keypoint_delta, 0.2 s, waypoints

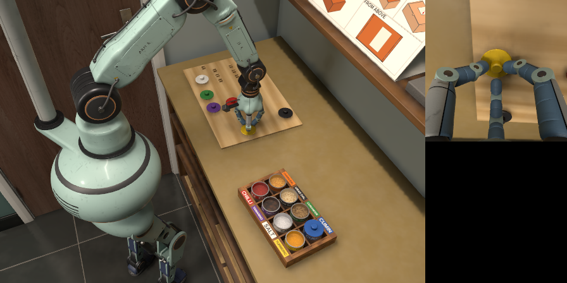R 89 1043 994, 0 100 0, 10 0 100, 24, tips 0 -20 147, 17 10 147, -17 10 147. Base. Camera 1090, -3 75 66, 100 4 0

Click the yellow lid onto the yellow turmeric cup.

R500513501502500511500500489t500506500i496497500m505497500 B500500500
